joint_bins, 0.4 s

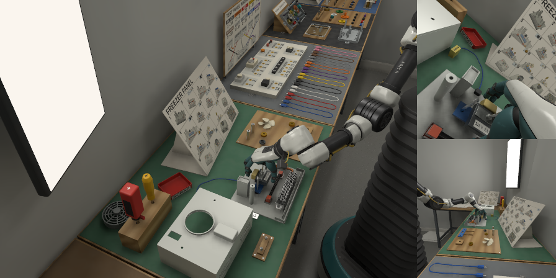R joints 34 -3 58 -36 -76 66, 587 -291 45, -2 -1 -100, 49 -87 0, 74, tips 15 3 125, 24 91 126, 6 91 126, -10 41 60, -22 40 55. Torso joints 448. Base. Camera 1183 322 927, -41 -65 -64, -83 55 -3

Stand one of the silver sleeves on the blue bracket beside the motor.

128 128 132 129 124 125 195 128 128 128 128 128 128 128 128 128 128 127 131 129 127 130 128 128 128 128
